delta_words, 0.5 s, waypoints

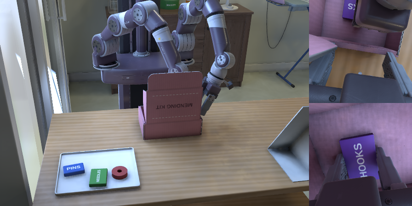R 105 736 1240, 2 99 -16, -99 -1 -16, 49. L 195 671 1263, -40 91 -7, -17 0 99, 80. Base. Camera 1514, 0 46 89, 100 -1 0

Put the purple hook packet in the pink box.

R up 4 open 13 L left 1 down 8 away 1 tipaway 1 tipright 1 open 1 B500500500
